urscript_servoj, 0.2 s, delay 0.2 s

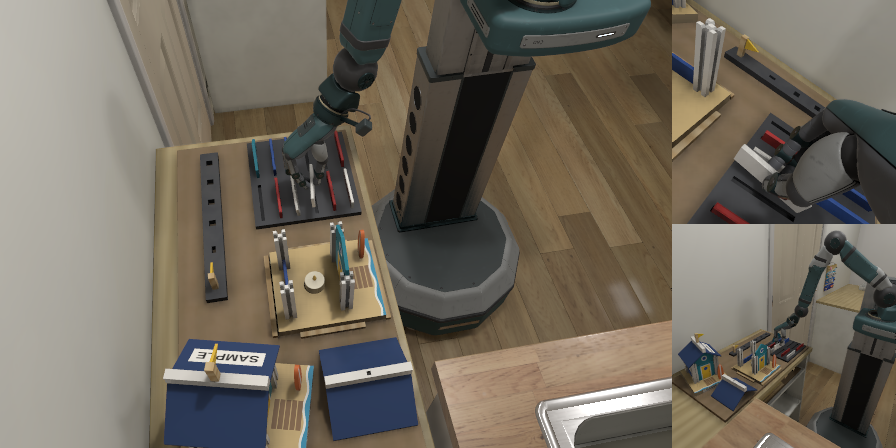R joints 72 47 120 -20 22, 239 -466 949, 21 10 -97, 0 -100 -10, 3, tips 16 37 125, 21 56 125, 4 54 126. Torso joints 807. Base. Camera 866 -542 1741, -54 11 -83, 19 98 1
servoj([1.2583, 0.8146, 2.0903, -0.3434, 0.3919])
rq_move(248)
set_thumb([0.016, 0.037, 0.125])
set_index([0.021, 0.056, 0.125])
set_middle([0.004, 0.054, 0.126])
set_torso([0.807])
set_base([0.000, 0.000, 0.0000])

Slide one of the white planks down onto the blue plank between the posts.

servoj([1.1692, 0.7167, 1.9026, 0.0261, 0.4770])
rq_move(255)
set_thumb([0.016, 0.041, 0.124])
set_index([0.021, 0.054, 0.125])
set_middle([0.004, 0.052, 0.125])
set_base([0.000, 0.000, 0.0003])
